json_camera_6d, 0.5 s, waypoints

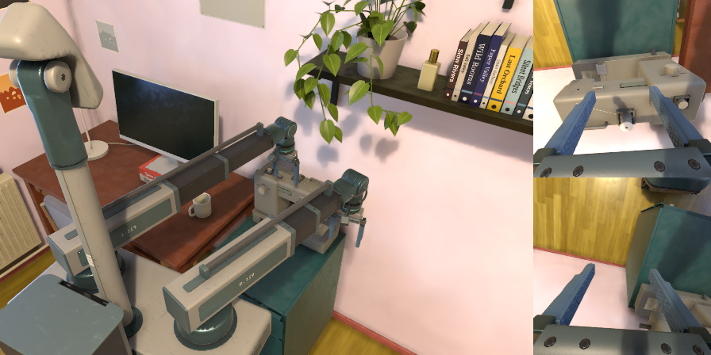R 258 203 1401, -1 80 61, -90 -27 34, 80. L 77 -2 1664, 5 74 67, -83 -35 44, 80. Camera 1361, 1 -79 -61
{"right": {"position": [0.258, 0.203, 1.401], "rotation": [-0.439, 0.541, -0.717, -0.898, -0.274, 0.344], "gripper": 0.080}, "left": {"position": [0.077, -0.002, 1.664], "rotation": [-0.559, 0.579, -0.594, -0.828, -0.348, 0.439], "gripper": 0.080}}

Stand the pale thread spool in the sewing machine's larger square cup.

{"done": true}
